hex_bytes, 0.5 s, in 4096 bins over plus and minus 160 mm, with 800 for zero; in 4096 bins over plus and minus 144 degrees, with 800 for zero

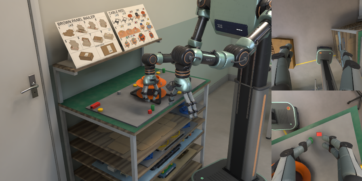R 62 754 1608, 1 98 -20, -84 -10 -53, 28, tips 0 -23 145, 12 22 147, -12 22 146. L 175 584 1139, 0 100 0, -53 0 85, 126, tips 0 75 145, 12 -74 147, -12 -74 147. Base. Camera 853, -1 40 92, 100 4 0

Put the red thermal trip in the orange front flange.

8928858C381C81E758C708008008008008008008008008008057FC803800800800000800800800800800800800800800800800800
